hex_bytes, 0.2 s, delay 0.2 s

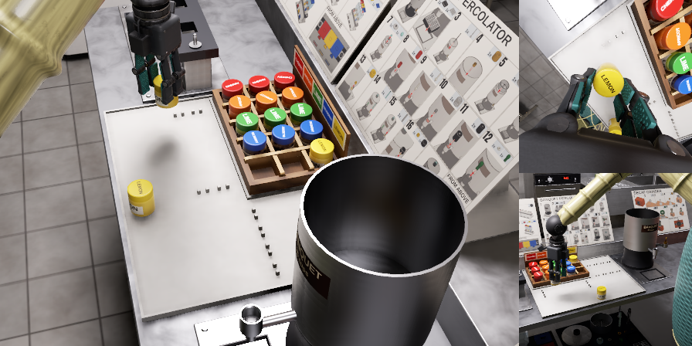R -169 707 966, 1 100 1, 85 0 -53, 43. Camera 842, 2 69 72, 100 -2 0

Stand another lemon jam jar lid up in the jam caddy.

83FA627F3800800800B2B
